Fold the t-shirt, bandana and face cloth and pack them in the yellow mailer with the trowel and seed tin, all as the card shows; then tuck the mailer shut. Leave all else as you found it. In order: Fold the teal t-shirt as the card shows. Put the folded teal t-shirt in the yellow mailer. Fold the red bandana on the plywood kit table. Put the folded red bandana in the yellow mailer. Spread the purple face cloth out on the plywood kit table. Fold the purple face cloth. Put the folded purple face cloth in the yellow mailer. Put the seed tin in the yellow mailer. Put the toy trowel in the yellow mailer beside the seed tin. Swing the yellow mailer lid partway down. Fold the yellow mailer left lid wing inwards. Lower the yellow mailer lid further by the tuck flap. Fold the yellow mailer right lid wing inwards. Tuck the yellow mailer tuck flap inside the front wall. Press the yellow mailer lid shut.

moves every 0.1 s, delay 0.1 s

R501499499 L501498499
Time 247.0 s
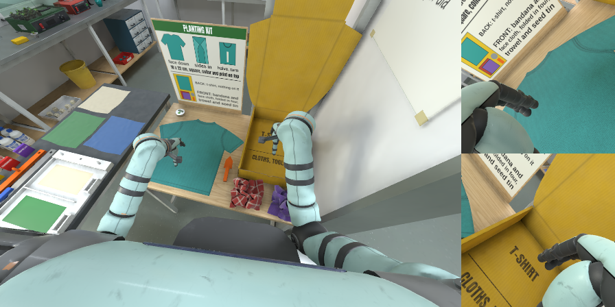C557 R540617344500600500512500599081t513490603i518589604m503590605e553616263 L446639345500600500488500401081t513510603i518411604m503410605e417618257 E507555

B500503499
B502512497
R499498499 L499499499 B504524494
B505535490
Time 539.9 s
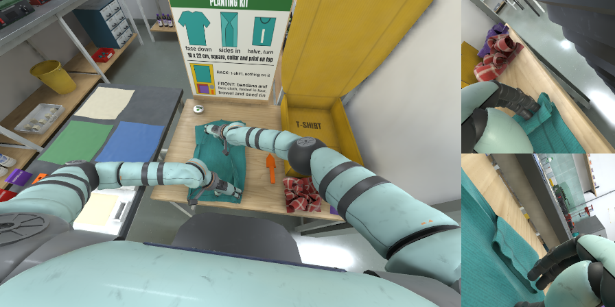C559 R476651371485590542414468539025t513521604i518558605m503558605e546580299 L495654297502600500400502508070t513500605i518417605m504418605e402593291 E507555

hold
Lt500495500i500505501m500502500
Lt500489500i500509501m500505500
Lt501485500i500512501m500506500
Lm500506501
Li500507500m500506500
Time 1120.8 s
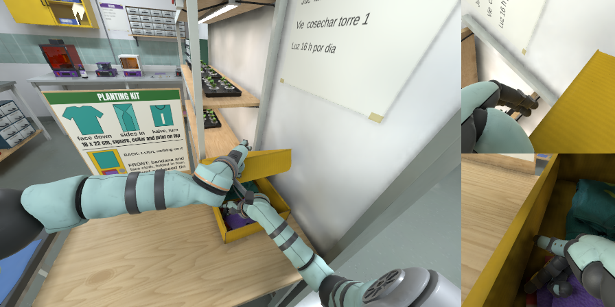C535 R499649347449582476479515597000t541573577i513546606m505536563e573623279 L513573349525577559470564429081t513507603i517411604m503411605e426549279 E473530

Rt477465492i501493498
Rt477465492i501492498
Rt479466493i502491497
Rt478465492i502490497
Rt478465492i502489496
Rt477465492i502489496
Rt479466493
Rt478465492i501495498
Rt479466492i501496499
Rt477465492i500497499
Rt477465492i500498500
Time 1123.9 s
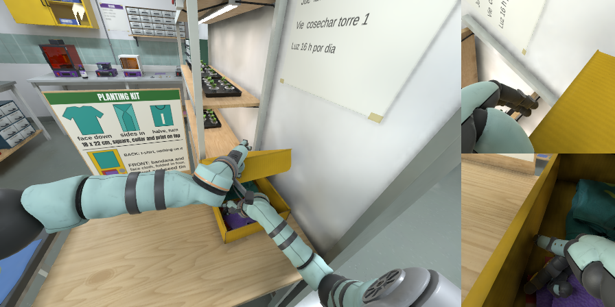C535 R498649348449582476479515597000t541573576i514544606m505536563e573623280 L513573349525577559470564429081t513507603i517411604m503411605e426549280 E473530

R499500502t477465492i501492497
R498499502t478465492i501494498
R498499502t477465492i501494498
Rt479466493
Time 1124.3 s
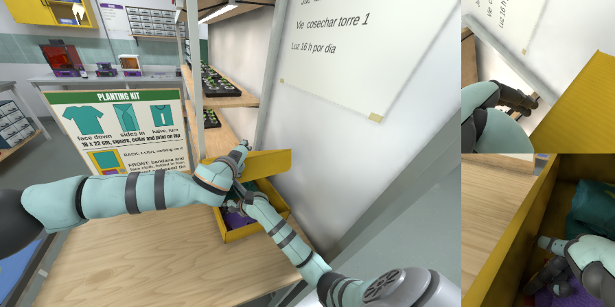C535 R498649349449582476479516597000t541573577i514542605m505536563e572623281 L513573349525577559470564429081t513507603i517411604m503411605e426549280 E473530

Rt479466493i501494498
Rt478465492
Rt478466493i501493498
Rt477465492
Rt477465492
Rt478466493
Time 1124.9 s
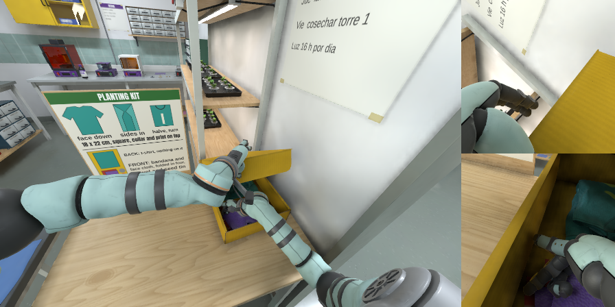C535 R498649349449582476479516597000t541574576i514542605m505536563e572623281 L513573349525577559470564429081t513507603i517411604m503411605e426549279 E473530

R500499500t479467493
R499499501t477465492i502492497
R499499502t478466493
R499499502t477465492
R499499502t477465492i501491497
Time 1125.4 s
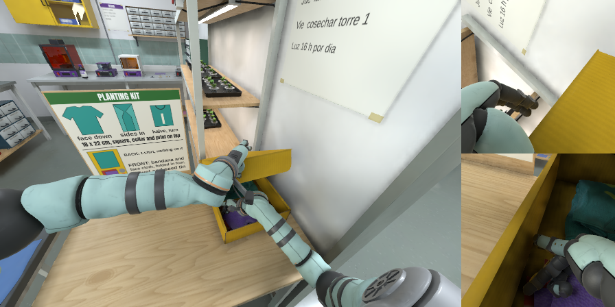C535 R498649350449582476479516597000t542573576i515542605m505536563e572623281 L513573349525577559470564429081t513507603i517411604m503411605e426549279 E473530

R499499502t478466493i500494498
R499499502t477465492i500496499
R499499502t477465492i501495498
R499499502t478466493i501496498
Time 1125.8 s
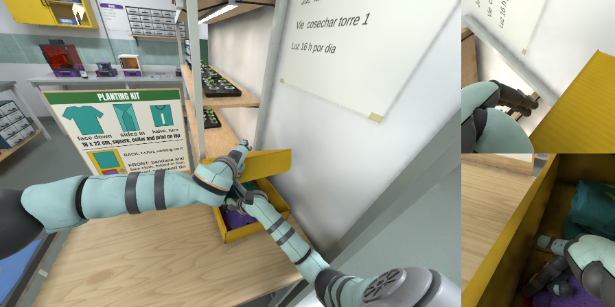C535 R498649351449582476479516597000t542573576i514541605m505536563e572622282 L513573349525577559470564429081t513507603i517411604m503411605e426549280 E473530

R499499502t477465492
R499499503t478466492
R499499502t477465492
R499499501t477465492
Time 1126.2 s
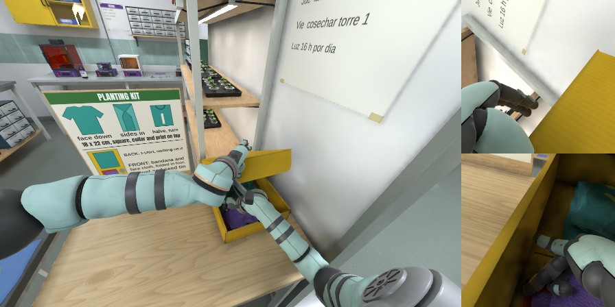C535 R498649352449582476479516597000t542573576i514542605m505536563e571622283 L513573349525577559470564429081t513507603i517411604m503411605e426549280 E473530

Rt478466493i501494498
Rt477465492
Rt477465492
Rt478466493i501493497
Rt477465492i501492497
Rt477465492
Rt478466493
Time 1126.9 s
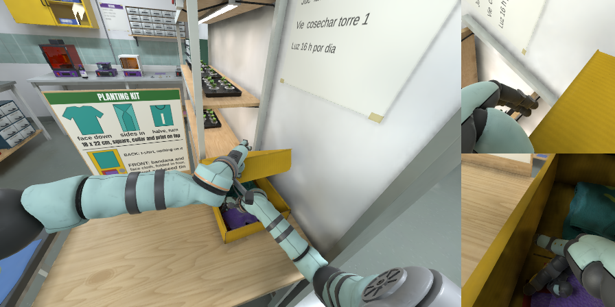C535 R497649353449582476479516597000t542573576i514542605m505536563e571622284 L513573349525577559470564429081t513507603i517411604m503411605e426549279 E473530

Rt477465492
Rt477465492
Rt478466493i502492497
Rt477465492i502491497
Rt477465492
Rt478466493i501491496
Rt477465492i501491496
Rt477465492i501490496
Rt478466493i500497499
Rt477465492i500498500
Rt477465492
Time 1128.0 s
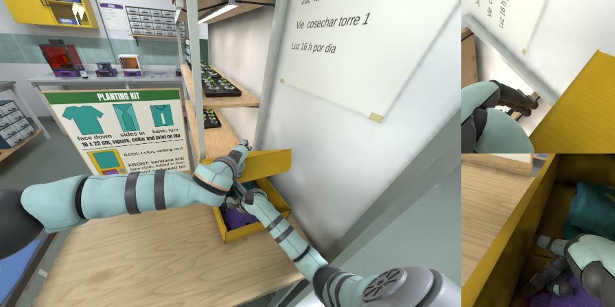C535 R497649353449582476479516597000t542573576i514541605m505536563e571622284 L513573349525577559470564429081t513507603i517411604m503411605e426548279 E473530

Rt478466493i500498499
Rt477465492i501496499
Rt478466492
Rt477465492i501495498
Rt477465492
Rt478466493i501493498
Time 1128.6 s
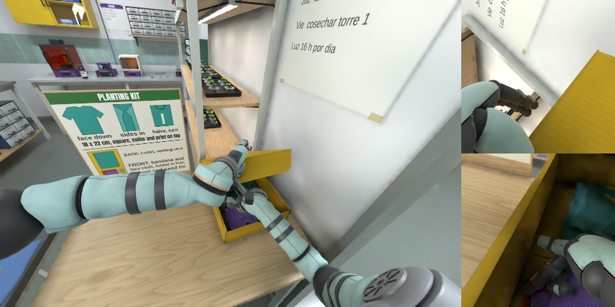C535 R497649353449582476479515597000t542573576i514543606m505536563e571622284 L513573349525577559470564429081t513507603i517411604m503411605e426549280 E473530

Rt478465492
Rt479466492i501493498
Rt477465492i501492497
Rt477465492i501494498
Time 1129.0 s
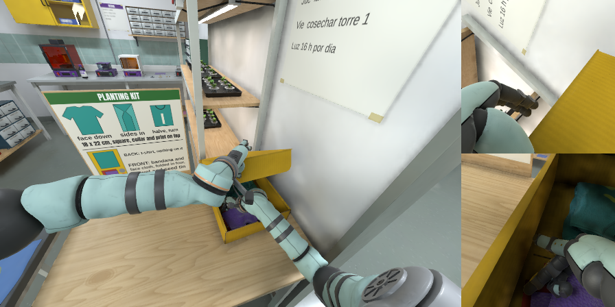C535 R497649353449582476479515597000t541573576i514542605m505536563e571622284 L513573349525577559470564429081t513507603i517411604m503411605e426549279 E473530

Rt478466493
Rt477465492i502491497
Rt479466492
Rt477465492i501493497
Rt477465492i501492497
Rt478466493
R499499500t477465492
R499499501t478466493i501492497
R499499502t477465492i501492497
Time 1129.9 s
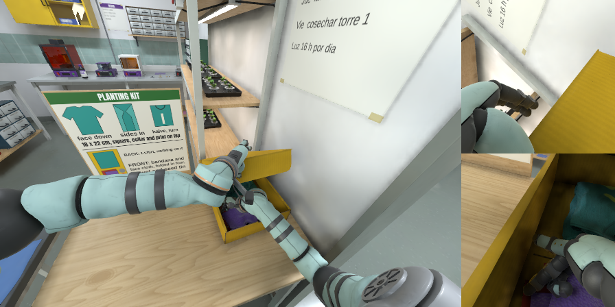C535 R497649353449582476479516597000t542573576i514541605m505536563e571622284 L513573349525577559470564429081t513507603i517411604m503411605e426549279 E473530

R499499503t477465492
R499499503t478466493i502492497
R499499502t477465492
R499499502t477465492
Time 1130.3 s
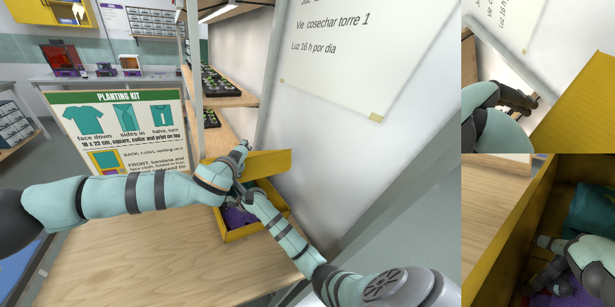C535 R497649354449582476479516597000t542573576i514541605m505536563e570622285 L513573349525577559470564429081t513507603i517411604m503411605e426549279 E473530

R499499502t476465492i501491497
R499498502t478466493
R499498502t478466492
R499499502t477465492i500496499
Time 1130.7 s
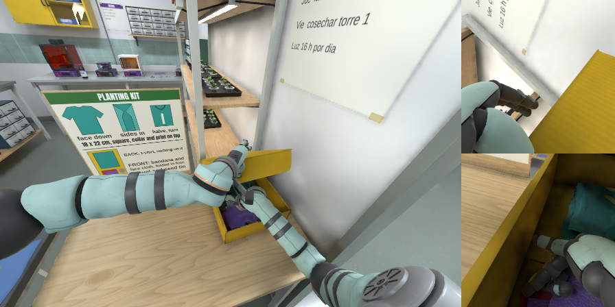C535 R497649355449582476479516597000t542573576i515540605m505536563e570621286 L513573349525577559470564429081t513507603i517411604m503411605e426548279 E473530

Rt478466493i499500500
R500498500t478466493i500499500
R500499500t478466493
Rt476465492
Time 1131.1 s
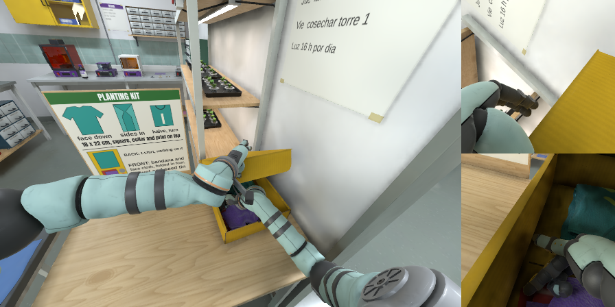C535 R497649356449582476479516597000t542574576i514543605m505536563e570621287 L513573349525577559470564429081t513507603i517411604m503411605e426549280 E473530

Rt478466493i500498499
Rt478466493i500497499
Rt478466493i500499500
Rt478466493
Rt478466493i500498500
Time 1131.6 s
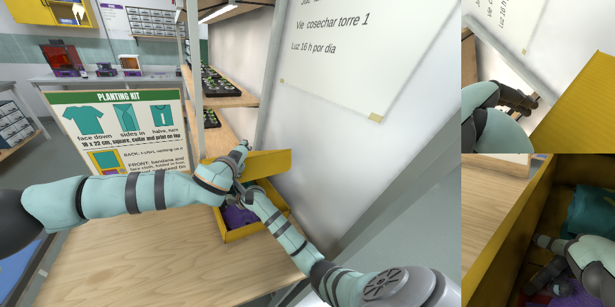C535 R497649356449582476479515597000t542574576i514543605m505536563e570621287 L513573349525577559470564429081t513507603i517411604m503411605e426549280 E473530

Rt477465492i501496499
Rt478466493
Rt478466493i501495498
Rt477465492i501495498
Rt478466493i501492497
Rt478466493
Rt477465492i501493498
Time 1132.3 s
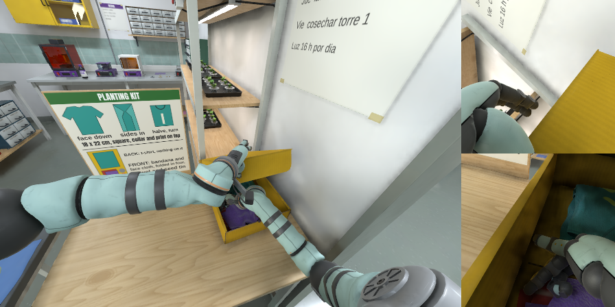C535 R497649356449582476479515597000t542574576i514542605m505536563e570621287 L513573349525577559470564429081t513507603i517411604m503411605e426549279 E473530

Rt477465492
Rt478466493
Rt477465492i501493497
Rt478466492i501492497
Rt477465492
Rt477465492i501495498
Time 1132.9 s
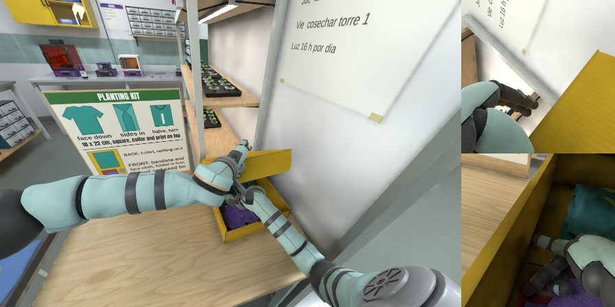C535 R497649356449582476479516597000t541573576i514541605m505536563e570621287 L513573349525577559470564429081t513507603i517411604m503411605e426549279 E473530

Rt478466493i501494498
Rt477465492
Rt477465492i501495498
Rt477465492i502492496
Rt479467493
Rt478465492i501494498
